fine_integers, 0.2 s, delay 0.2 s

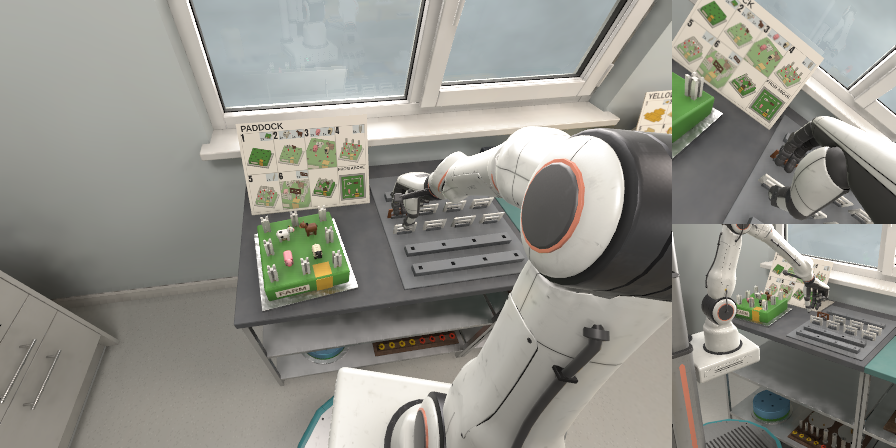R 620 49 104, -1 1 -100, 95 30 0, 33, tips 21 39 177, 34 94 178, 8 94 178, -14 57 93, -30 56 84. Base. Camera 18 168 744, 64 9 -76, 14 -99 0
61956,4914,10368,-18486,-25306,-26,3305,2102,3947,17697,3355,9380,17823,848,9384,17815,-1375,5707,9344,-2994,5564,8437,0,0,0

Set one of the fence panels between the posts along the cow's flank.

63659,3167,8083,-18724,-25265,2,3280,2118,3980,17697,3353,9385,17821,845,9390,17812,-1390,5677,9302,-2959,5562,8436,-8,-12,0
